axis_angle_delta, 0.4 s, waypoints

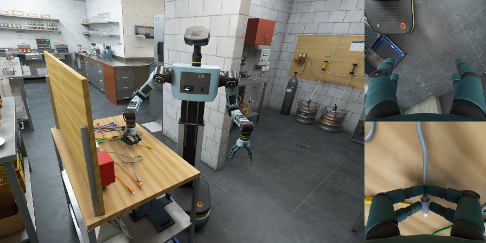R 289 -392 866, 4 -1 -100, -16 -99 0, 1, tips 19 -9 108, 19 9 107, -19 14 109, -19 -13 111. L 271 339 835, 0 0 -100, 0 100 0, 112, tips 19 66 131, 19 -66 131, -19 -66 131, -19 66 131. Base. Camera 1418 -18 1540, -92 -4 -39, -6 100 5

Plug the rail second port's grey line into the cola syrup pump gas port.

right position: 2.2 -0.2 -2.0; rotation: 0.11 -0.18 0.98 2.0; gripper: 0.0; thumb: 0.0 0.1 -0.1; index: 0.0 -0.3 -0.2; middle: 0.0 -0.6 -0.3; ring: 0.0 0.8 -0.5
left position: 0.0 0.0 0.0; thumb: 0.0 0.0 0.0; ring: 0.0 0.0 0.0
base: 0.0 0.0 0.0
